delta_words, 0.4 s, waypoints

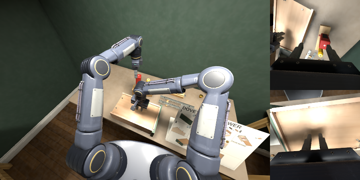R 33 643 345, 0 100 0, -91 0 41, 22. L 9 499 562, 4 99 -11, 6 11 99, 72. Base. Camera 1583, 0 78 63, 100 0 0

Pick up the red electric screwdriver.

R right 0 L right 22 down 20 away 30 tipaway 6 cw 5 tipleft 2 B500500500
